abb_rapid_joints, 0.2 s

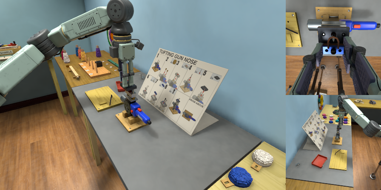R joints -39 111 72 87 69 108 -53, 729 -71 217, 0 0 -100, -2 -100 0, 37. Torso joints 561. Base. Camera 462 -591 476, 49 72 -49, 83 -56 0
MoveAbsJ [-39.2,111.1,72.0,86.7,69.0,108.2,-53.3], vmax, fine, tool0;
g_MoveTo 37.0;
Set_torso [561.2];
Set_base [0.0,0.0,0.0];

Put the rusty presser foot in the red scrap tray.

MoveAbsJ [-39.1,111.2,71.9,86.5,68.9,108.4,-53.2], vmax, fine, tool0;
g_MoveTo 30.0;
